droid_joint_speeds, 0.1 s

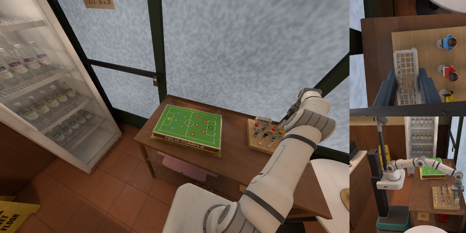R joints 23 63 42 -13 70 69, 745 -339 91, 0 -24 -97, -100 -3 0, 31. Torso joints 527. Base. Camera -2 181 679, 64 26 -72, 38 -92 0

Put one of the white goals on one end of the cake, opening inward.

[-0.04, -0.19, -0.22, 0.02, 0.42, -0.06, 0.75, 0.000, 0.000, 0.000, 0.00]
